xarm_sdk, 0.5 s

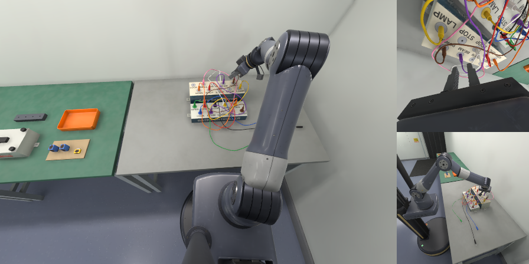R 687 -10 183, 30 47 -83, -86 52 -1, 22. Base. Camera 8 155 740, 50 1 -87, 3 -100 0
arm.set_servo_cartesian([686.8, -9.7, 183.1, -179.3, 33.8, -120.8])
arm.set_gripper_position(174)
base.move(0.0, 0.0, 0.0)

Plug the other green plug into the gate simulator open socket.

arm.set_servo_cartesian([643.3, -49.9, 190.9, -179.8, 15.1, -108.9])
base.move(-0.1, 0.0, 0.0)
